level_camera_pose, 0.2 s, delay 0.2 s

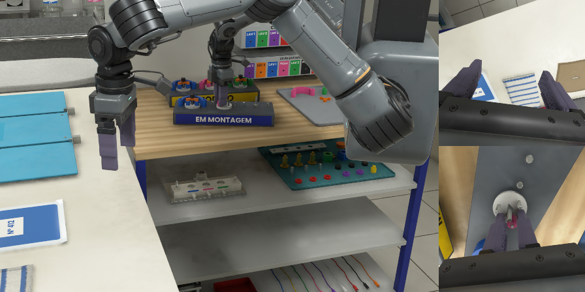R 18 694 1879, 0 100 0, 48 0 -88, 21. L -180 464 972, 0 100 0, -17 0 -99, 94. Base. Camera 770, 1 42 91, 100 -2 0
R504674720500600500548500412021 L455616493500600500483500401094 B500500500

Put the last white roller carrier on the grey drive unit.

R506665720
